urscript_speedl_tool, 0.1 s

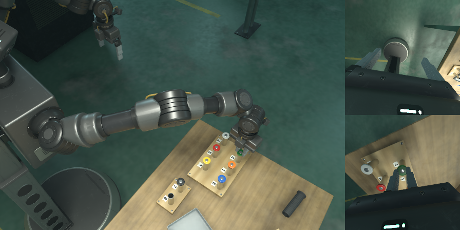R 264 1033 624, 0 100 0, 72 0 -70, 20. L -256 838 988, 0 100 0, 72 0 -70, 110. Camera 1127, 0 79 61, 100 0 0

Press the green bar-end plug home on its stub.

speedl(in_tool([-0.003, -0.004, -0.057, 0.00, 0.00, 0.00]), a=5) # right
rq_move(209) # right
speedl(in_tool([0.000, 0.000, 0.000, 0.00, 0.00, 0.00]), a=5) # left
rq_move(0) # left
